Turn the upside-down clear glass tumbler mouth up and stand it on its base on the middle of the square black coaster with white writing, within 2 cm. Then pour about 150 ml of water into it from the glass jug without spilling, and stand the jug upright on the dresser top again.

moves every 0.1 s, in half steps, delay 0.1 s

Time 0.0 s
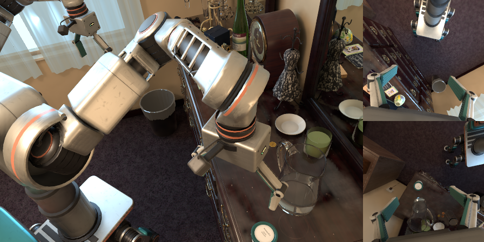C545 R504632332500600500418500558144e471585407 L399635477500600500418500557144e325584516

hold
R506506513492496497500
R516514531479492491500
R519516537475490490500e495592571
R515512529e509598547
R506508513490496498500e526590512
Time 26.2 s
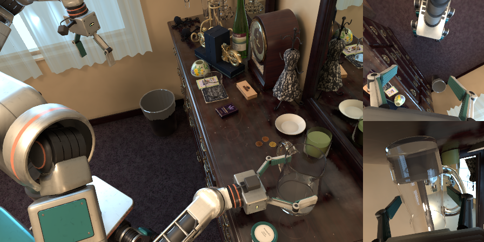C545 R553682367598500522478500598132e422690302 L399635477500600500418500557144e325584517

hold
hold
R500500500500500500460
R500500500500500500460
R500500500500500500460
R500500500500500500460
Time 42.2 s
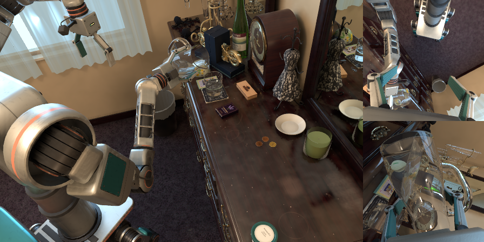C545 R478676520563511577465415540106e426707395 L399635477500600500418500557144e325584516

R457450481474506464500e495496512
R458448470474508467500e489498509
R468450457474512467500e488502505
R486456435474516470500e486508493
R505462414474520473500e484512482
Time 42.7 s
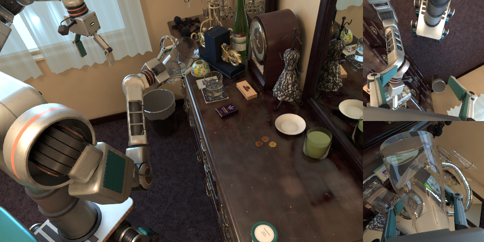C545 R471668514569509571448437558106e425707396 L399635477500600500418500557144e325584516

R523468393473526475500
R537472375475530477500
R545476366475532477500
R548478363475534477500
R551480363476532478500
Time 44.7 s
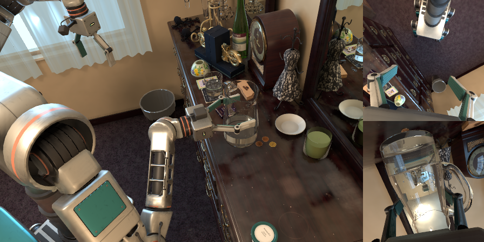C545 R523663418597503526475492596106e440701332 L399635477500600500418500557144e325584517

R574504375e483438385
R573504376e475442395
R573506373500504500500e468446408
R571506375e466450421
R568510377e462458435
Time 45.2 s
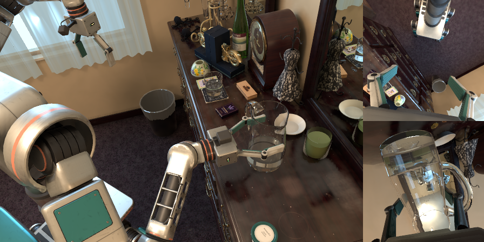C545 R539666394597503524476492597106e437689309 L399635477500600500418500557144e325584517

R565516383e461468449
R559528394500504500500e461482465
R551538409e466494479
R538544428e469504492
R526544448500502500500e473512499
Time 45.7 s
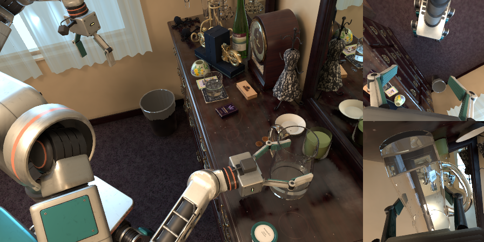C545 R551672372597502523477492597106e429684299 L399635477500600500418500557144e325584516

R515534468e481514506
R507524483e487512506
R500514494e493508504
R499504498e498502501
Re500500500
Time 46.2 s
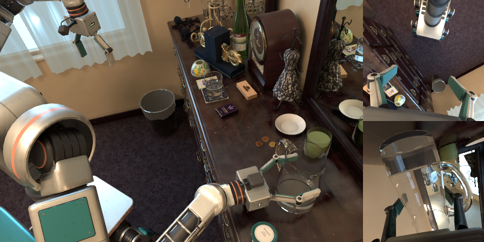C545 R554679367597502522478492597106e425686300 L399635477500600500418500557144e325584516

Re502498499
Re502498499
Re502498499
R497494500499500498500e502498499
Re502498499
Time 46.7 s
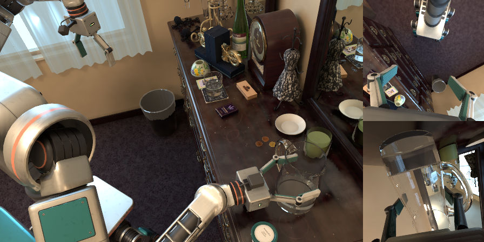C545 R554679367597502522478493597106e425686300 L399635477500600500418500557144e325584516

R497494500500500497500e500500500
R498498501e498502501
R498504501e498506504
R498508501e497506505
R497510500e494508505
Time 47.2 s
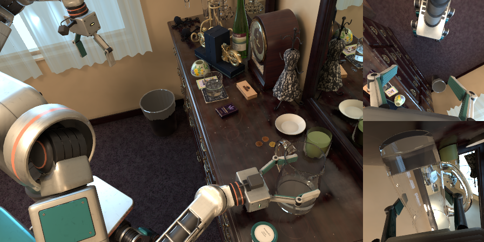C545 R554680367597501522478493597106e424687300 L399635477500600500418500557144e325584516

R497508500500500500500e495508507
R498510501e495508507
R498514501e495506507
R498496501e500498497
Re502498496
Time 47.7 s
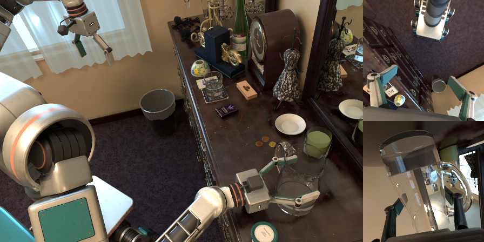C545 R554681367598501522478493597106e423688301 L399635477500600500418500557144e325584516

hold
hold
hold
hold
hold
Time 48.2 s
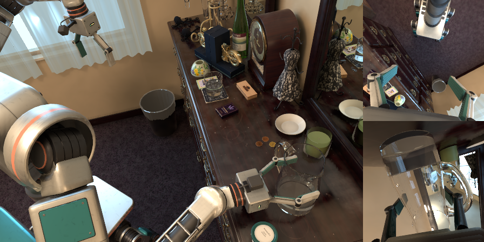C545 R554681367598501522478493597106e424688301 L399635477500600500418500557144e325584516

hold
hold
hold
R500500500500500500526
hold
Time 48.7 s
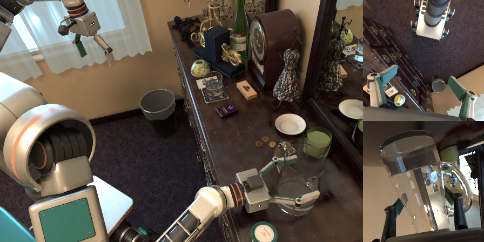C545 R554681367598501522478493597106e424688301 L399635477500600500418500557144e325584516

hold
hold
R499504498
hold
hold
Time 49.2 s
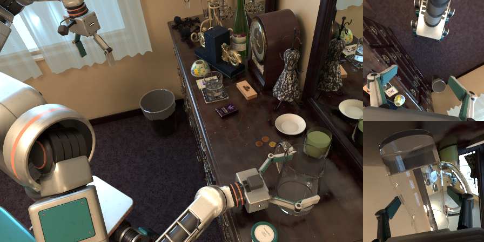C545 R554681367598501522478493597132e424688301 L399635477500600500418500557144e325584516

hold
R500500500
hold
R497500500
R487498498
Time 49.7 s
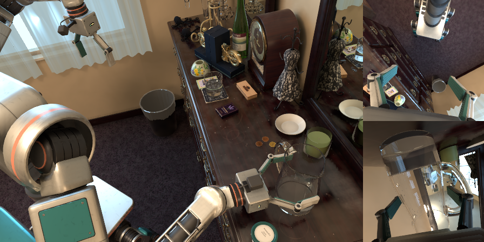C545 R554681367598501522478493597132e424688301 L399635477500600500418500557144e325584516

R474498494499500498500
R450496488
R429496482
R408492479e406498481
R395492477e392496482
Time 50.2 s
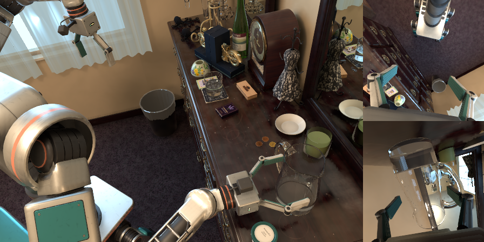C545 R545680365598501522478494597132e417688299 L399635477500600500418500557144e325584516

R395492477e390494486
R408492479e400490489
R430494484e421492494
R453496488e443494499
R474498494
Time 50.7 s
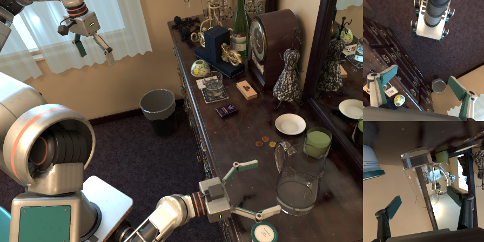C545 R527679361598501522478494597132e397686295 L399635477500600500418500557144e325584516

hold
hold
hold
hold
hold
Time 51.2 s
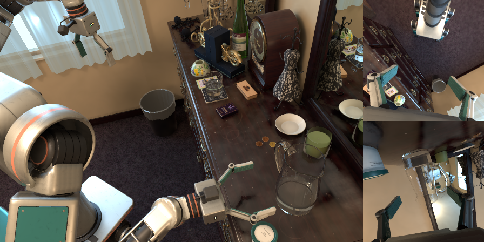C545 R525679360598501522478494597132e393686296 L399635477500600500418500557144e325584516

hold
R503502500
hold
R501502502
hold
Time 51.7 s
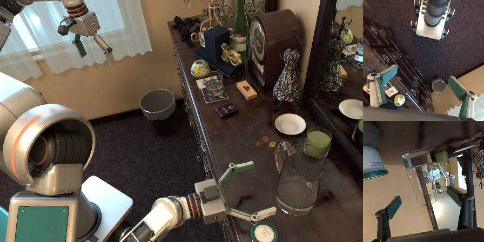C545 R525679360598501522478494597132e393686296 L399635477500600500418500557144e325584516

hold
hold
hold
hold
hold
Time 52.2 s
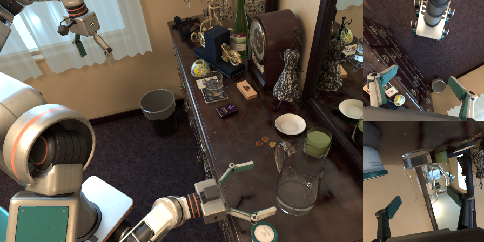C545 R525679360598501522478494597132e393686296 L399635477500600500418500557144e325584516

hold
hold
hold
hold
hold
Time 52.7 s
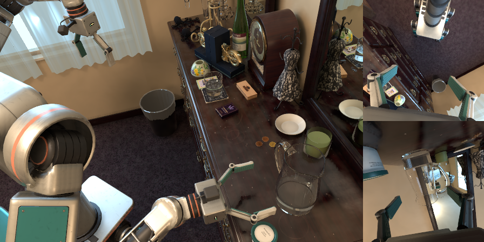C545 R525679360598501522478494597132e393686296 L399635477500600500418500557144e325584516

hold
hold
hold
hold
hold
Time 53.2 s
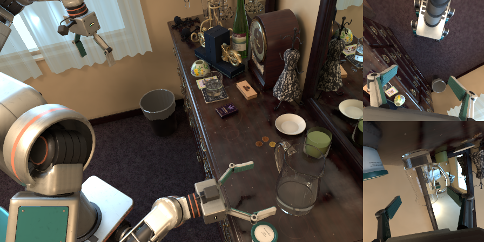C545 R525679360598501522478494597132e393686296 L399635477500600500418500557144e325584516

done
